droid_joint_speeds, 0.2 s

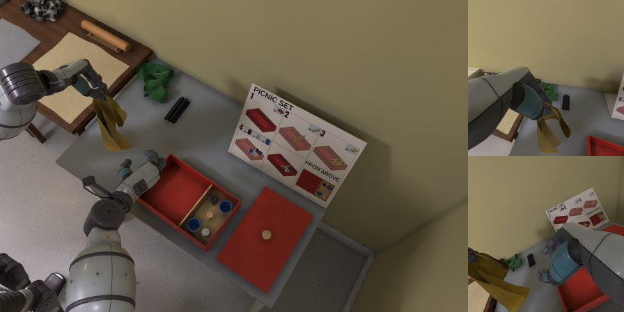R joints 15 81 -28 129 10 -34 135, 589 -317 278, 46 66 -59, 82 -57 1, 43, tips 22 27 153, 30 90 154, 6 90 154. L joints 50 -1 -38 110 -5 -108 76, 683 -116 353, 23 -36 -91, -85 -53 -1, 0, tips 20 -48 154, 29 -65 156, 5 -59 154. Torso joints 554. Base. Camera 328 -809 1287, 38 23 -90, 55 -84 1

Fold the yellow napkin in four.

[0.40, -0.77, -0.26, 0.22, -0.34, -1.12, 0.04, 0.63, 0.000, 0.000, 0.000, 0.000, 0.000, 0.000, 0.000, 0.000, 0.000, -0.03, 0.01, 0.00, -0.01, 0.01, 0.02, 0.01, 1.00, 0.000, 0.000, 0.000, 0.000, 0.000, 0.000, 0.000, 0.000, 0.000, 0.006, 0.000, 0.000, 0.00]
